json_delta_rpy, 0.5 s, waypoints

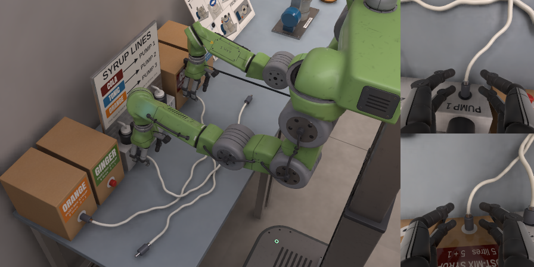R 587 -184 72, 1 3 -100, 4 100 3, 46, tips 19 -31 147, 18 30 147, -18 30 147, -18 -30 147. L 579 163 74, 5 -6 -100, -4 100 -7, 46, tips 18 31 146, 18 -31 146, -18 -30 146, -18 31 147. Base. Camera -29 907 1198, 33 -59 -74, -88 -48 0

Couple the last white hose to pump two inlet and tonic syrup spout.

{"right": {"position": {"x": -64.9, "y": -27.8, "z": 12.3}, "rotation": {"roll": 6.0, "pitch": -9.7, "yaw": -31.3}, "grip": 0.46, "thumb": {"thumb_x": 0.0, "thumb_y": -6.1, "thumb_z": -0.1}, "index": {"index_x": 0.0, "index_y": 7.0, "index_z": -0.1}, "middle": {"middle_x": 0.0, "middle_y": 7.0, "middle_z": -0.1}, "ring": {"ring_x": 0.0, "ring_y": -6.0, "ring_z": -0.1}}, "left": {"position": {"x": -58.5, "y": 78.2, "z": 11.2}, "rotation": {"roll": -1.4, "pitch": -6.1, "yaw": 27.8}, "grip": 0.46, "thumb": {"thumb_x": 0.0, "thumb_y": 5.2, "thumb_z": -0.1}, "index": {"index_x": 0.0, "index_y": -6.0, "index_z": -0.1}, "middle": {"middle_x": 0.0, "middle_y": -6.0, "middle_z": -0.1}, "ring": {"ring_x": 0.0, "ring_y": 6.0, "ring_z": -0.1}}, "base": {"forward": 0.2, "left": 0.0, "turn_left": 0.0}}
